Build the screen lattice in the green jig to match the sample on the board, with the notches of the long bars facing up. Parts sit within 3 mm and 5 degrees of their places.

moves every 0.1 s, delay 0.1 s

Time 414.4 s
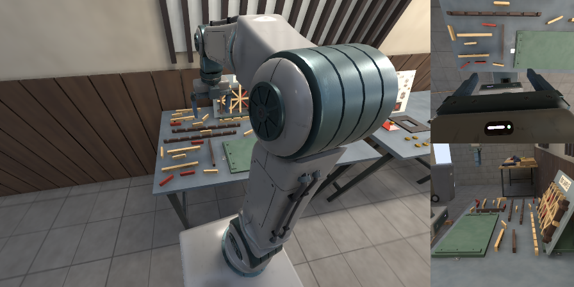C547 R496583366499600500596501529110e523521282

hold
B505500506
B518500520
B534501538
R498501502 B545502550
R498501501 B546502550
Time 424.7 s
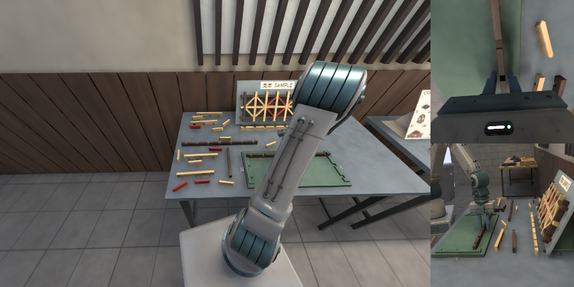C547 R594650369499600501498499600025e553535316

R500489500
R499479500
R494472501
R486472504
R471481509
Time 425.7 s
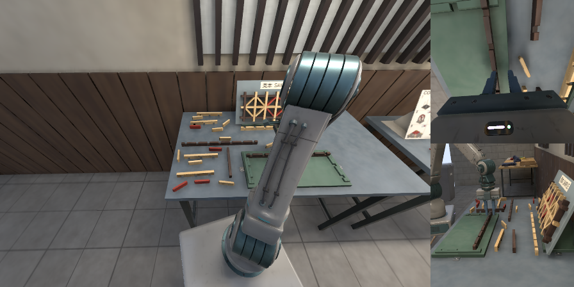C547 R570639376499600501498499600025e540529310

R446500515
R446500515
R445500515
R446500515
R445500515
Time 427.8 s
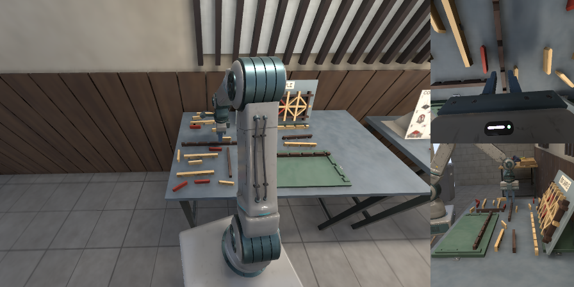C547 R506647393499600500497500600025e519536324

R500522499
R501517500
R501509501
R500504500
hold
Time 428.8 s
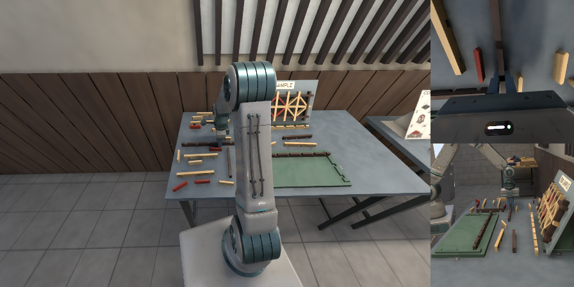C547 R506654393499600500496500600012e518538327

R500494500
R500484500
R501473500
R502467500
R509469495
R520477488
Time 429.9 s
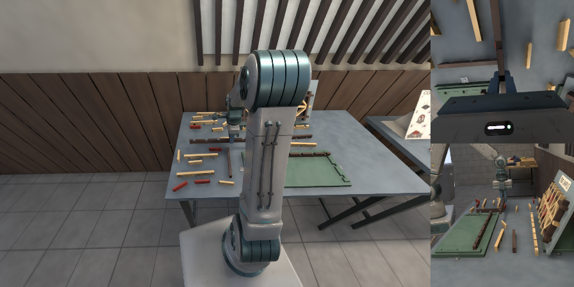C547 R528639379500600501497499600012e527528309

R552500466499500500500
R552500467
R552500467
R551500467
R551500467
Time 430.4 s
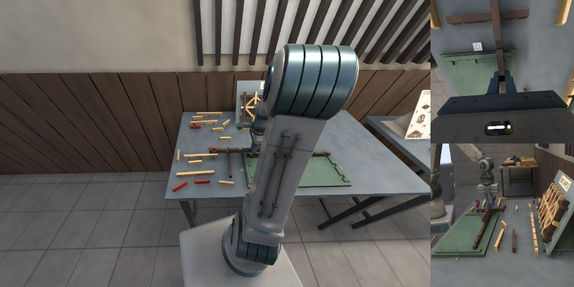C547 R554639363500600501497499600012e533524299

R552499467500501500500
R552499467
R552500467
R551500468
R548501470
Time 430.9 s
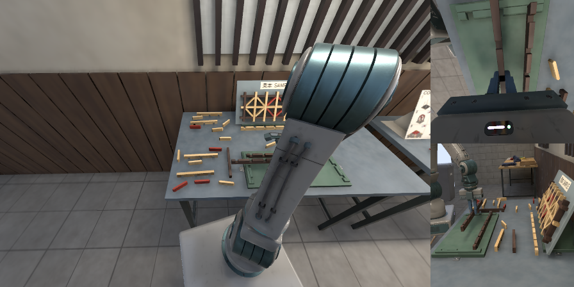C547 R580639347499600501497499600012e539524294

R542502474
R532504480
R521506487
R511505493
R504503497
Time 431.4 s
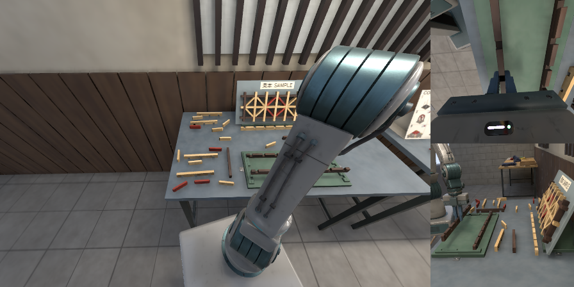C547 R594641338500600501497499600012e544525295

R502501499
hold
R500500500
hold
hold
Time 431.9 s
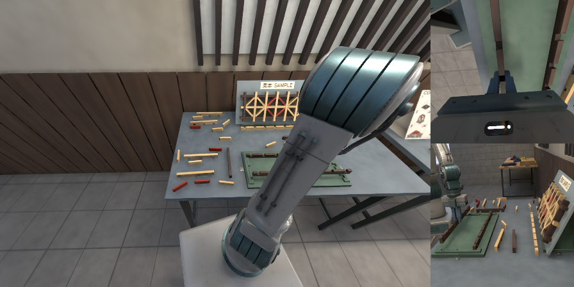C547 R595641337500600501498499600012e544525295

R500507500
R499514500
R499517500
R499513500
R500510500
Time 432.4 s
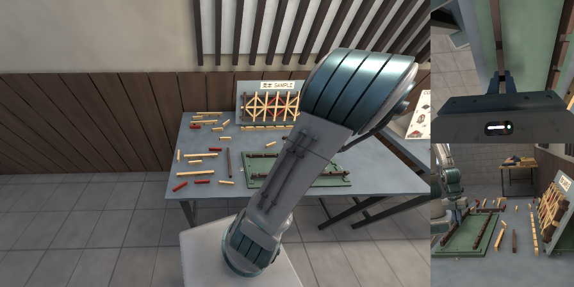C547 R594646337500600501498499600012e546526298

R500508500
R501505501
R501503502
R500501502
R497501501
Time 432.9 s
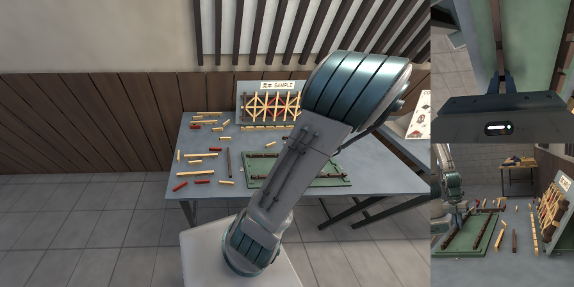C547 R595649338500600501498499600012e548527300

R497501499
R498501497
R500501497
R502501498
R501502499
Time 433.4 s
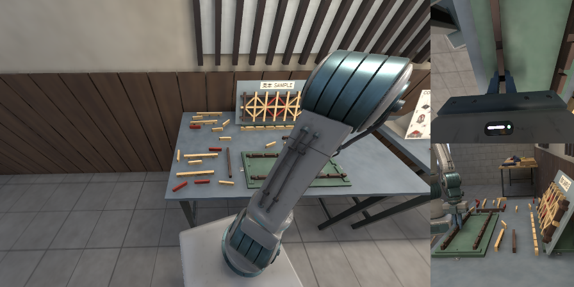C547 R594650337500600501498499600012e548527300

R500502500
hold
R499500500
hold
hold
R500500500500500500513
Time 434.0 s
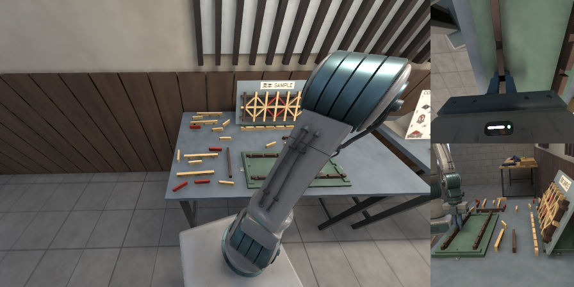C547 R594650337500600501498499600012e548527300

hold
hold
hold
R500494500
R500484500
R500475504
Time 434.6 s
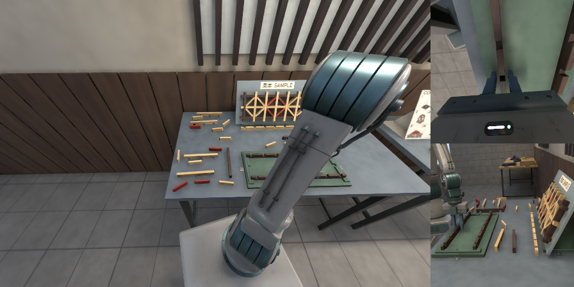C547 R594649337500600501498499600025e547526299

R499471511501500500500
R500477526502500500500
R500488541503500500500
R500497553504500501500
R499500560504500500500
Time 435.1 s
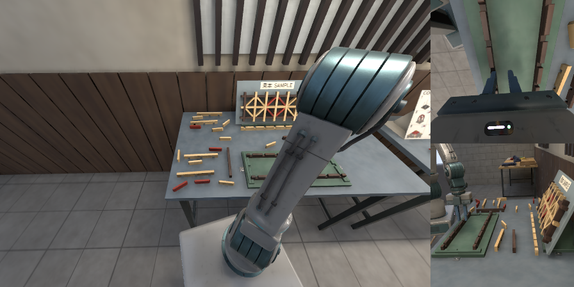C547 R594639352500600505498495600025e545527300

R499500561504500500500
R499500562504499500500
R500500562504499500500e506517534
R500500562504500500500
R499500562504500500500
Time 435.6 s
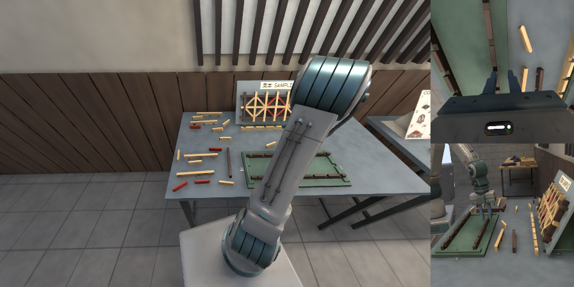C547 R594639380499600510497490599025e549535317

R500500562505500500500
R500500562505500500500
R500500561504500500500
R499501557504500500500
R499502550505500500500
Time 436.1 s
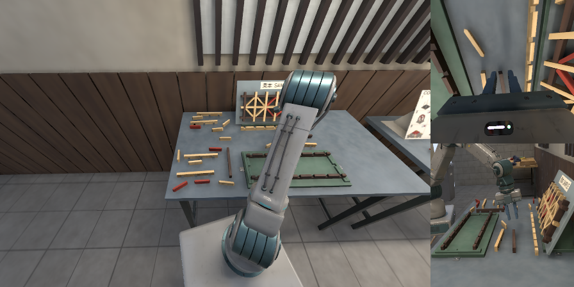C547 R593638410499599516497484599025e553548333

R500504538
R501506525503500500500
R500506514
R500503506502500500500
hold
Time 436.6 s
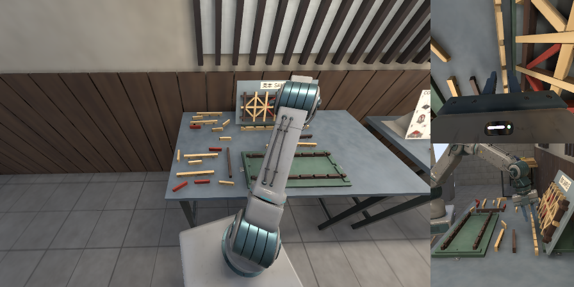C547 R593641425498598521497479598025e555555340

hold
hold
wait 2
R500510501
R500521504
R500528505
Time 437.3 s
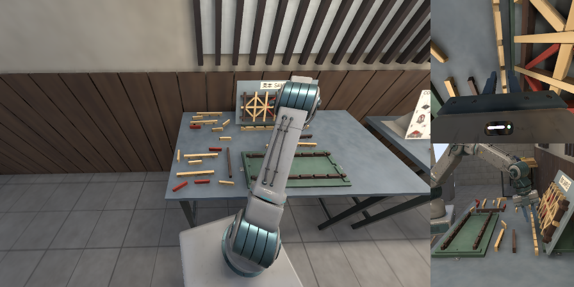C547 R593645426498598521497479598025e556556341

R500524505
R500518503
R500512503
R500507502
hold
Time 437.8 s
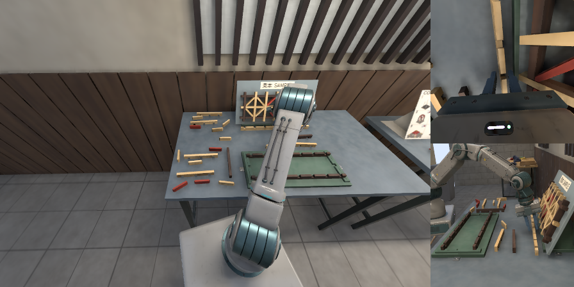C547 R593653428498598521497479598025e557561344

hold
R500499500500500500476
hold
hold
hold
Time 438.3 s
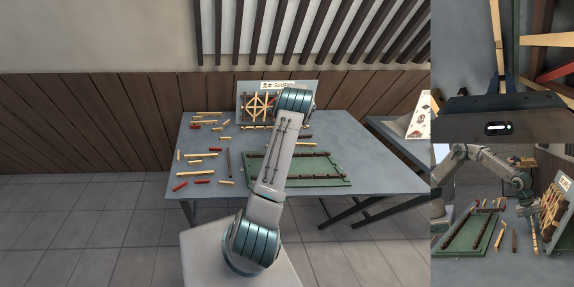C547 R593653428499598522497478598012e557561344

R500498499
R500489497e495495498
R500479495
R500469492
R500468488499500500500
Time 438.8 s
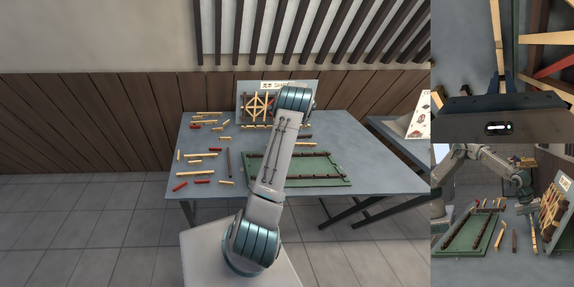C547 R593648427499598522497478598012e555557342

R501474479498500500500
R500484469497500500500
R501493458496500500500
R501497450495500500500
R500500446495500500500
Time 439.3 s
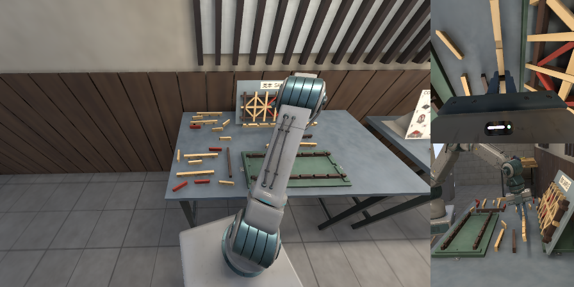C547 R594638410499599517497483599012e553545331

R500500445496500500500
R500500445496500500500
R500500446495500500500
R499500446495500500500
R500500446495500500500
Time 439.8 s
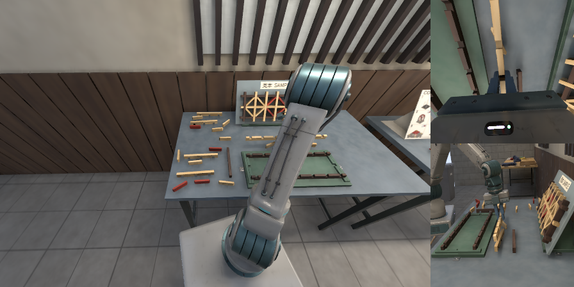C547 R594639382499600510497490599012e550535317

R501499446496501500500
R500500448496500500500
R500500453495500500500
R500500460495500500500
R500502473
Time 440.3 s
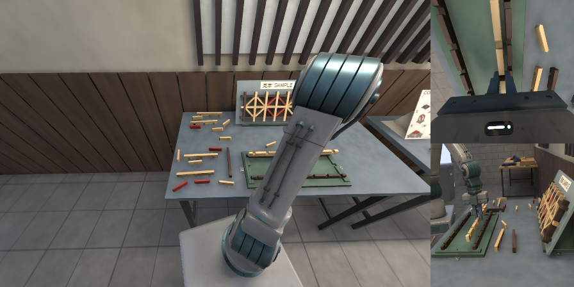C547 R594639358500600503497497600012e546528305

R500505483498500500500
R500505492
R500503497499500500500
hold
hold
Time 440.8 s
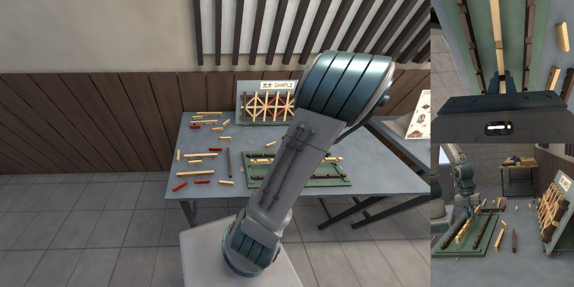C547 R594641353500600501497499600012e546528303

hold
R500507500
R500514501
R500517501e503505512
R500513500
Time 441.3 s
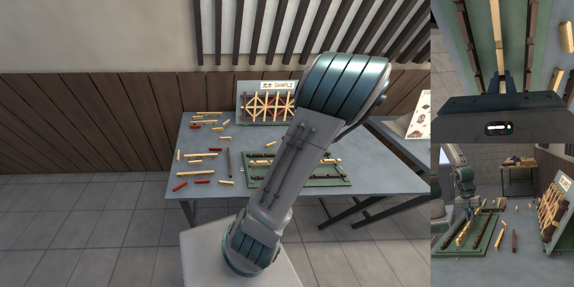C547 R594646354500600501497499600012e547529306

R499510499
R500508500
R501505502
R501503502
R499501502
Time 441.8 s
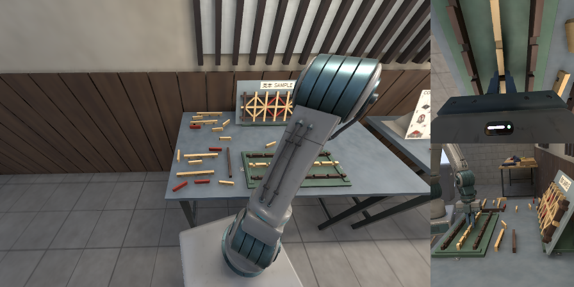C547 R594649354500600501498499600012e548530309

R497501501
R497501499
R498501497
R500501497
R502501498
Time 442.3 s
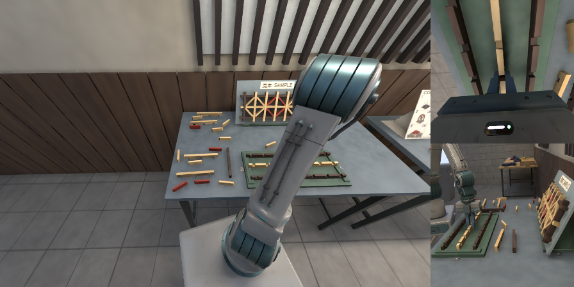C547 R594649353500600501498499600012e548530308

R501502499
R500503500
R499502501
hold
hold
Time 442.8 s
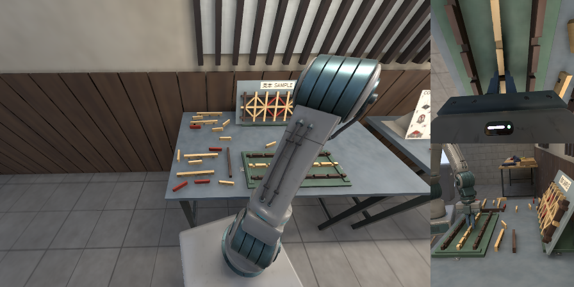C547 R594650354500600501497499600012e549531309

hold
R500501500500500500513
hold
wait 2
R500494500
R500484500
